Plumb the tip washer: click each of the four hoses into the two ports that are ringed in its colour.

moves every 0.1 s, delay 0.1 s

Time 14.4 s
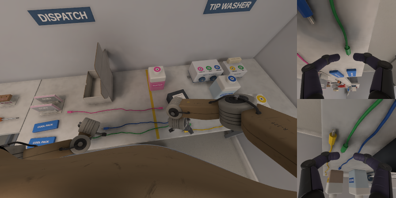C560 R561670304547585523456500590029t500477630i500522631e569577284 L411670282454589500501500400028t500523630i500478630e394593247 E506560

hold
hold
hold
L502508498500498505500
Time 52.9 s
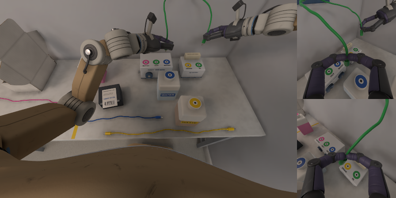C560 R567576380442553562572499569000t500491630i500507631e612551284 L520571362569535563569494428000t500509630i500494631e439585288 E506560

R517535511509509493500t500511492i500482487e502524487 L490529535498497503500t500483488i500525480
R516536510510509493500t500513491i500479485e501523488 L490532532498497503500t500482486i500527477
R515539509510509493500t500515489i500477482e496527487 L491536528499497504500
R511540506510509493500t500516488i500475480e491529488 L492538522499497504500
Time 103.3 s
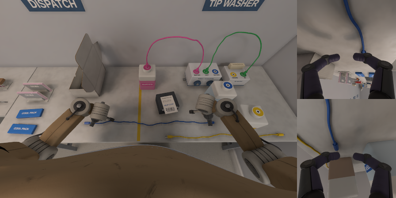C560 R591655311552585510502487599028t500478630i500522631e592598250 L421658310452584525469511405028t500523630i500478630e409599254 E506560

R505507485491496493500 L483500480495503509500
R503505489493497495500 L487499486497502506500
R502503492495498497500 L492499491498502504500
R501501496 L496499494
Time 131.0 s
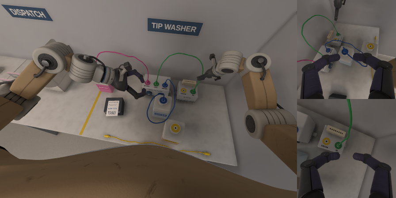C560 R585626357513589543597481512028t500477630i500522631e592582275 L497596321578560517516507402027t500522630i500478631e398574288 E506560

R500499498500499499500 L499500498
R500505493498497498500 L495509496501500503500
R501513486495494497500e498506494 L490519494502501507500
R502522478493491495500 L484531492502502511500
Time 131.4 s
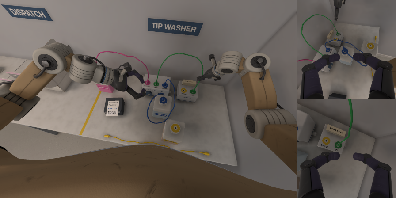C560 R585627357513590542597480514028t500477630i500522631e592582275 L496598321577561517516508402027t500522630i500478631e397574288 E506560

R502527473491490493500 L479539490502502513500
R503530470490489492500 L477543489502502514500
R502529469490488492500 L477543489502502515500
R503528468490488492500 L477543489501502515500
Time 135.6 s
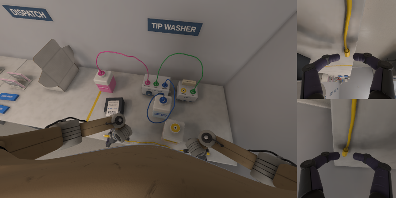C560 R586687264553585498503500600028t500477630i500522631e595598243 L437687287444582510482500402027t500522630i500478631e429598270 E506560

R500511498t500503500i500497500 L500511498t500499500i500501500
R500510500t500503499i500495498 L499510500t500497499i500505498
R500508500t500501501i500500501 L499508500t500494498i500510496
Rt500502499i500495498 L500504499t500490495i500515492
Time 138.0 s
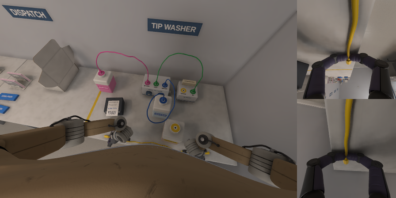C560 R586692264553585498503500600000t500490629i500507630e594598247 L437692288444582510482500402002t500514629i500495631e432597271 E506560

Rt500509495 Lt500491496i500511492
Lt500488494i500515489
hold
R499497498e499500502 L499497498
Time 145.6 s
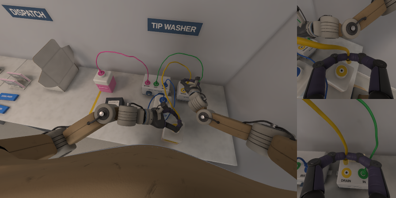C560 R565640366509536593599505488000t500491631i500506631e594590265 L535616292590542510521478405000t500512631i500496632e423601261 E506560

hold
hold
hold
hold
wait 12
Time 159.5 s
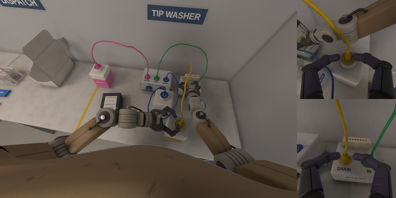C560 R565645362509537593599500490027t500478630i500521630e570602247 L533621291589544512513500401027t500522630i500478630e426603253 E506560

R511478469500501501500 L460467490502503497500
R514477472500502501500 L460467493502504496500
R518475472500503500500 L457470497501505495500
R520474471501503500500 L454474500500505495500
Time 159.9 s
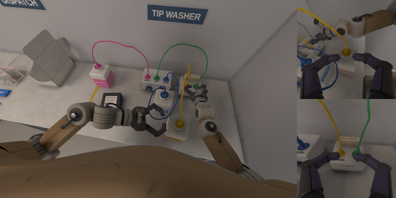C560 R570636350511538592599502488028t500478630i500522630e575604233 L516607288591540510509503400027t500522630i500478630e411600255 E506560

R521474471502504500500 L451479504499505497500
R521475471502504500500 L450484508498505498500
R520476473502504499500 L449489510497504498500
R520477475501504499500 L451491511497503499500
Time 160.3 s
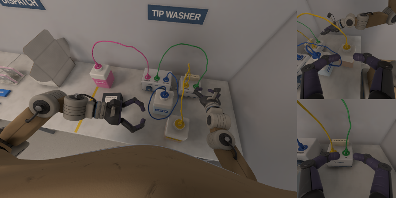C560 R579626338515536592598502483028t500478630i500522630e580604220 L496600290593537503503501400027t500522630i500478630e391589257 E506560

R517480478501504500500e510495482 L456492511497502499500
R514484482e509495486 L465494509497502499500
R510488486e506496489 L474496507
R508491491500501499500e503498493 L483497504
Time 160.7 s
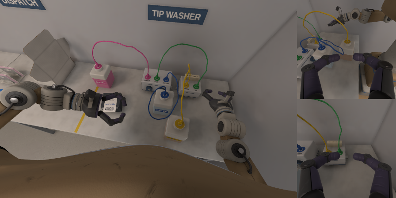C560 R586618330519535592598502479028t500478630i500522630e584602211 L478597294593536499500496400027t500522630i500478630e377577255 E506560

R504495495 L491497501
hold
hold
R501499499
hold
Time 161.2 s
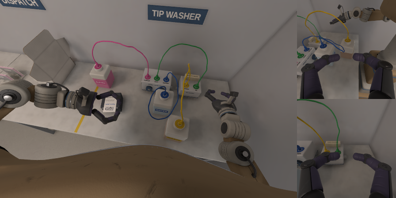C560 R587617329520535591598501478028t500478630i500522630e585601209 L475597295594535499500496400027t500522630i500478630e374574254 E506560

L501499499
R501499499 L502499499
R502500499
L502499499
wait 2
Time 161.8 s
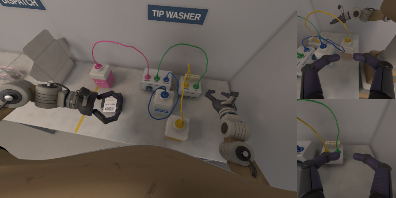C560 R588617329520535591598501478028t500478630i500522630e585601209 L475597295594535499500496400027t500522630i500478630e375574254 E506560

L500499499
hold
hold
hold
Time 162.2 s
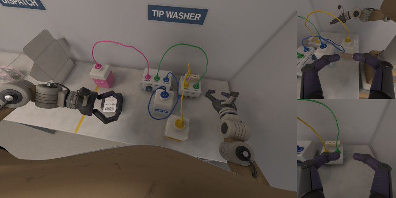C560 R588617329520535591598501478028t500478630i500522630e585601209 L475597295594535499500496400027t500522630i500478630e375574254 E506560

hold
hold
hold
hold
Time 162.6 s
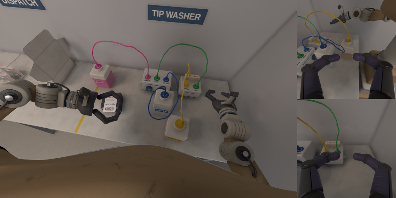C560 R588617329520535591598501478028t500478630i500522630e585601209 L475597295594535499500496400027t500522630i500478630e374574254 E506560

done
